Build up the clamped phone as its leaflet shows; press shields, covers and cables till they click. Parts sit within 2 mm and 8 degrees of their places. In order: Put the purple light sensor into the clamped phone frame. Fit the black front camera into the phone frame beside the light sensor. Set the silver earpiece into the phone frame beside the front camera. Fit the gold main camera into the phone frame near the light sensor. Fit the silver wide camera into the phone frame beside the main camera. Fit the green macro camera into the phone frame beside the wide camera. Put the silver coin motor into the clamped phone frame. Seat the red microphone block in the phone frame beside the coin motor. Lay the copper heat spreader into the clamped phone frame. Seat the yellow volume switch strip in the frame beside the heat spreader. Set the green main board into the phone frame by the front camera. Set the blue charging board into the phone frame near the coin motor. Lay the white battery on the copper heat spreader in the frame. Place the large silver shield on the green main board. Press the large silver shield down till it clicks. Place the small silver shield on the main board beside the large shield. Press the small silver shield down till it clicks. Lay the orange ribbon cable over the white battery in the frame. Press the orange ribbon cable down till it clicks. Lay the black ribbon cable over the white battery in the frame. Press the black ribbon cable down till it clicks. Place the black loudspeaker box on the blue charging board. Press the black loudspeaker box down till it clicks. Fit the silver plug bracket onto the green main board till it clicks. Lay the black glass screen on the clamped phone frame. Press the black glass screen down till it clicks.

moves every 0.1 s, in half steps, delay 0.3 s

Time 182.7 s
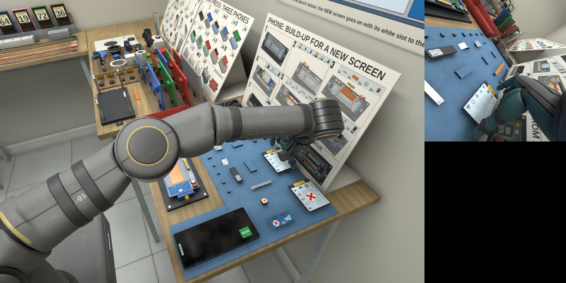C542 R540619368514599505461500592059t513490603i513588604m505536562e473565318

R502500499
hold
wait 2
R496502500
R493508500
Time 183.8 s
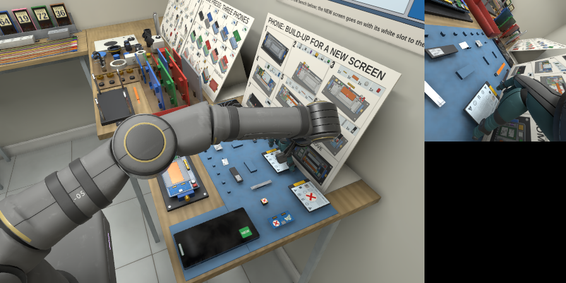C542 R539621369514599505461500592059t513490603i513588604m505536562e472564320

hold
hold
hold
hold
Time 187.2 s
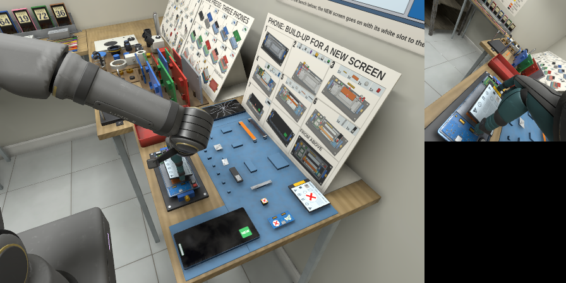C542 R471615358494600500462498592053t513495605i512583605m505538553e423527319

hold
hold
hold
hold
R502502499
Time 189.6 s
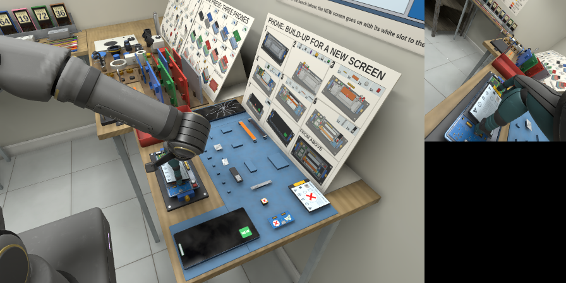C542 R471618358493600497461500592053t513495605i512583605m505538553e424529322

hold
Rt499509502i501492502
Rt500503501i500497501
Rt500499500i500501500
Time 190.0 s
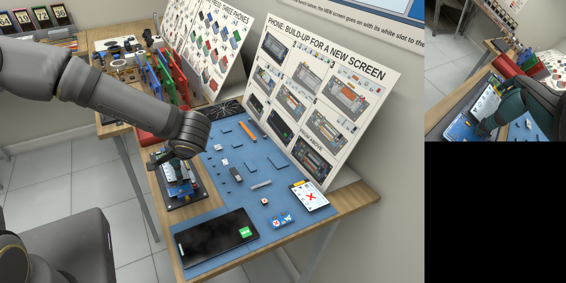C542 R471618358493600497461500592053t513495605i512583605m505538553e424529322

Rt500499500
Rt500498500i500501500
Rt500497499i500502499m500500501
Ri500503499m500499505
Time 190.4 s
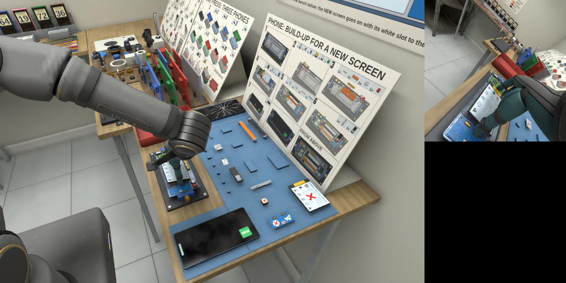C542 R471618358493600497461500592055t513493604i512585605m505538553e424529322

Rm500498506
Rm500499506
Rm500500505
hold
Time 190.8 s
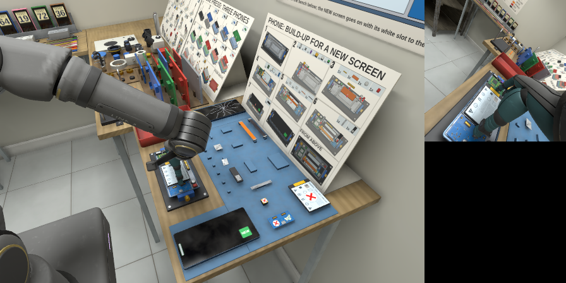C542 R471618358493600497461500592058t513491604i512586605m505536557e424529322

Rm500501503
hold
Rm500500501
hold
hold
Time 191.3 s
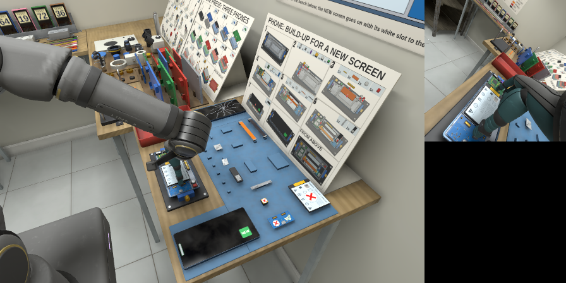C542 R471618358493600497461500592059t513490603i512587604m505536562e424529322

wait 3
R502498499
R502496499501500497500
R503492501503500493500
R504492502503500491500
R505494504505500490500
R505496504503500491500
hold
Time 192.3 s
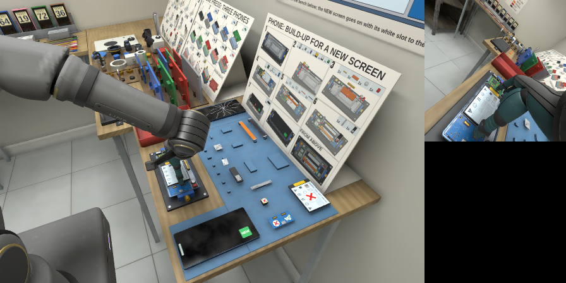C542 R471617358496600498461500592059t513490603i512587604m505536562e423528321

hold
hold
R502500499
hold
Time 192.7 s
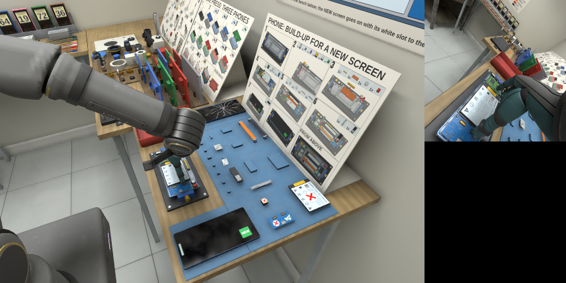C542 R472617359500600500461501592059t513490603i512587604m505536562e422527320

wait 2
Rt500508500i500494501
Rt500512496i500489495
Rt500515490i500488491
R502498499t500513487i500491489
Rt500510490i501492489
Rt501510495i501490494
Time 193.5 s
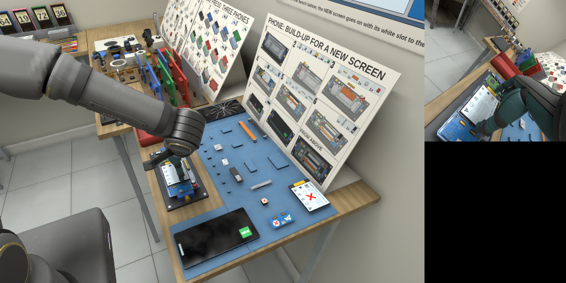C542 R472617359500600500461501592041t513502601i512575603m505536562e422527320

Rt501510498i501490497
Rt501506499i501492499
Rt500503499i501494499
hold
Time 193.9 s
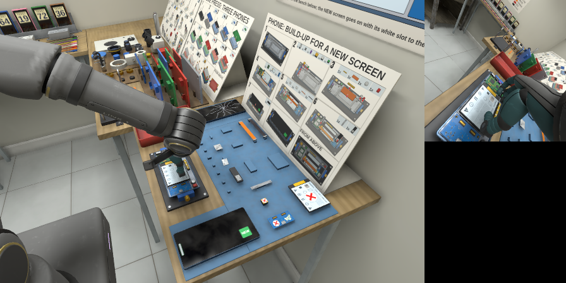C542 R472617359500600500461501592023t514515591i513564592m505536562e422527320

Ri500498500
Rt500501500
Rt500502500
Rt500501500i500498499
R502496499t500501500i500500499
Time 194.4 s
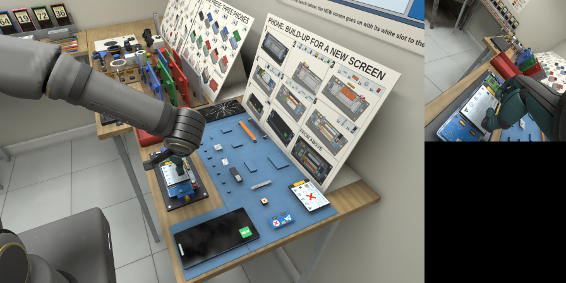C542 R472617359500600500461501592016t514519590i514558592m505536562e422527320

R502492499t500501500i500501500
R503488501i500501500
R507486503
R513486508500502500500
R520488516
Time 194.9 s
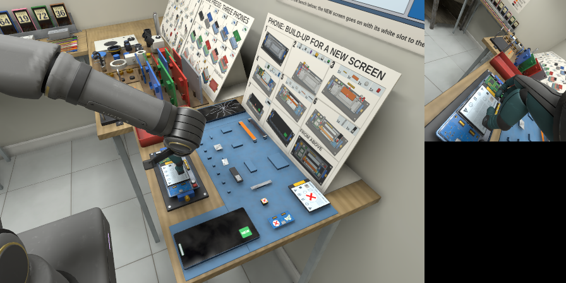C542 R472616359500600500461501592014t514520590i514558591m505536562e422527320

R529492522
R536496529500502500500
R542498535500504500500
R547500539
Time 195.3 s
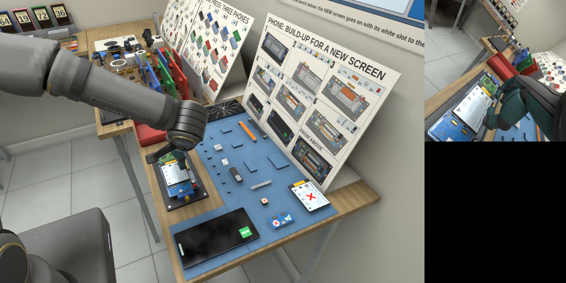C542 R476614362500600499462501592014t514521590i514558591m505536562e423528321

R551500541502504499500
R552500543503504501500
R552502543503504501500
R553508542500504500500
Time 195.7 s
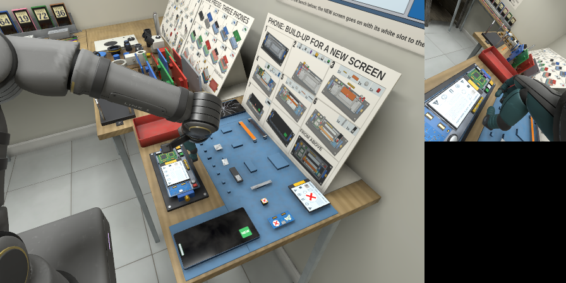C542 R483614368500600499463501593014t514521590i514558591m505536562e428533326

R551514541502504499500
R548520541502504499500
R543522537502504499500
R538524530
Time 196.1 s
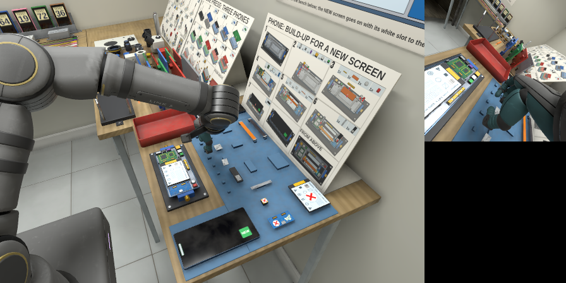C542 R493616377500600499466501594014t514521590i514558591m505536562e434540330

R531522523
R523518516502502499500
R514512510
R508508505
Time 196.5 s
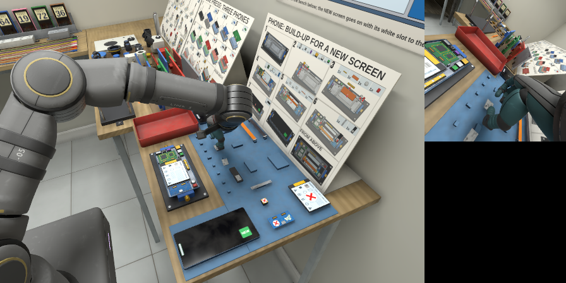C542 R499620382500600500467501594014t514521590i514558591m505536562e441547333

hold
hold
hold
hold
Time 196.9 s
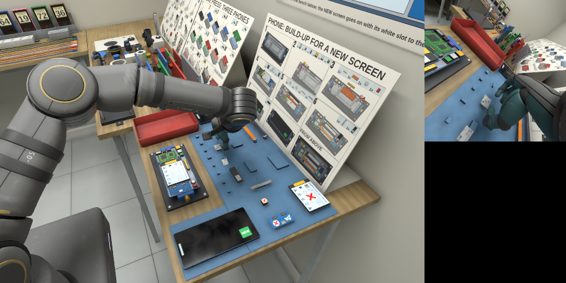C542 R500621383501600500468500595014t514521590i514558591m505536562e442549334

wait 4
R497502499
R493508500500502500500
R491514501
R490520499
R493518500
R496514500
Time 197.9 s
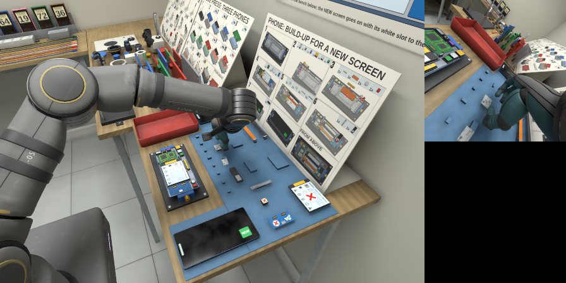C542 R500622383501600500468500595014t514521590i514558591m505536562e442549334

hold
hold
hold
R501498497
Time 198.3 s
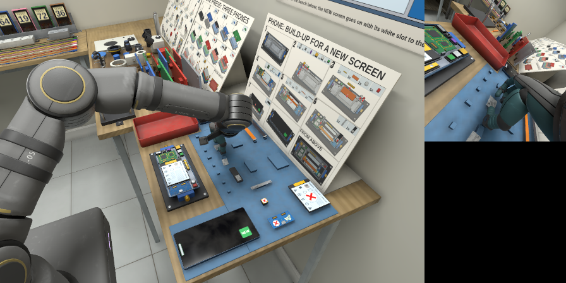C542 R498625384501600500469500595014t514521590i514558591m505536562e441550334

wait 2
Rt501502500i500498500
Rt501505500i501496500
hold
Ri500496500
Rt500501500
Rt500499499i500498499m500500499
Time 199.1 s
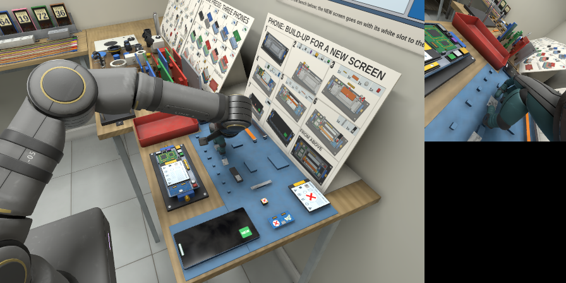C542 R498625384501600500469500595009t515524590i515555591m505536562e441549334

Rt500500499m500500497
Rt500502499i501497499
R502498499t500503499m500500497
R502488499m500500497
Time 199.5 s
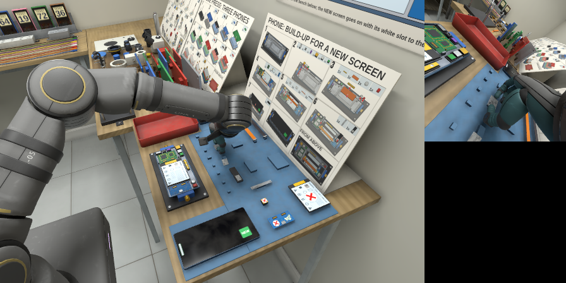C542 R498625384501600500468500595009t515523590i515554591m505536561e441549334

R501478497t500503499i500497499
R490462495m500500498
R476456489m500501498
R445464481
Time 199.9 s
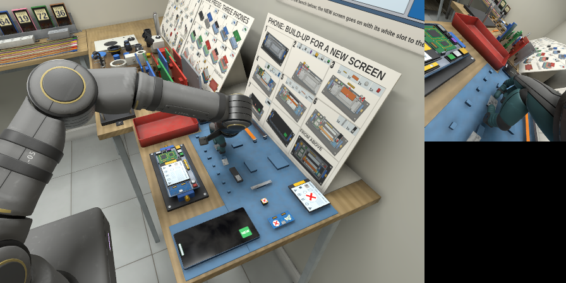C542 R499624384501600500468500595009t515524590i515554591m505537558e441549334

R412480471
R382494462
R369498456
R372500454
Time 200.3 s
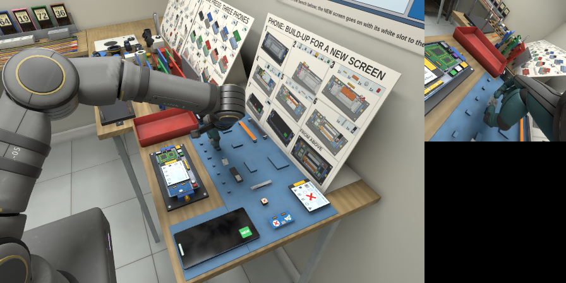C542 R490618381501600500469500595009t515524591i515554591m505537556e433542332

R386500460
R417500471498498501500
R450498482
R480498491
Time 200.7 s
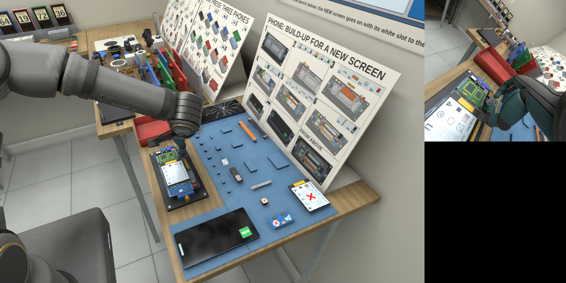C542 R468618374501600501469500595010t515524591i515554591m505538556e418530323

R493498497
R499500498
hold
hold
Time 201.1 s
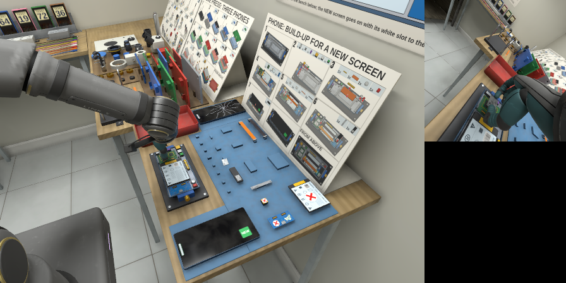C542 R461618372501600500468500595010t515524591i515554591m505538556e414527319

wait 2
R502504499
R502508499502500499500
R502514499501500497500
R501516497502500496500
R501514497
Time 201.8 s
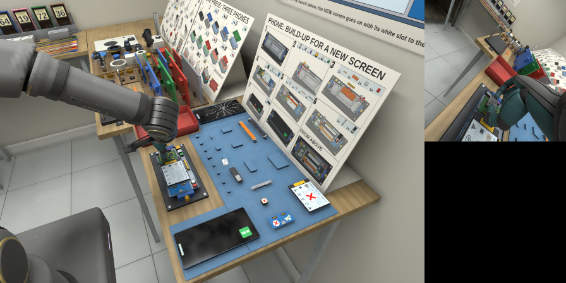C542 R461619372501600500468500595010t515524591i515554591m505538556e414528320

R502508499
R502504499
hold
hold
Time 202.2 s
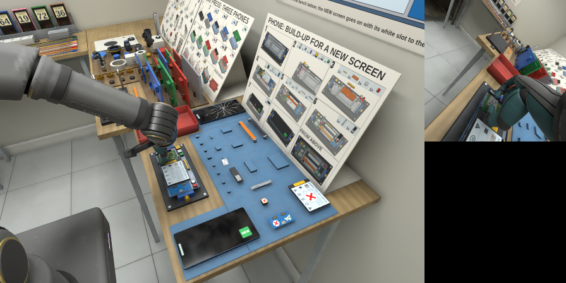C542 R461621372503600501468500595010t515524591i515554591m505538556e414529321

hold
hold
hold
hold
